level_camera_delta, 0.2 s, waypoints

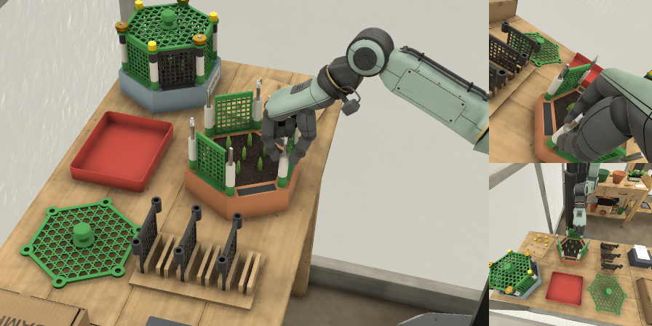R 99 901 1037, -4 99 -10, -97 -1 26, 6, tips 20 38 149, 21 71 149, 8 54 76, -13 51 67. Camera 1038, 2 67 75, 100 -3 0

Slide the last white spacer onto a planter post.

R500491500500500500501t500500500i500501500m500500500r500500500
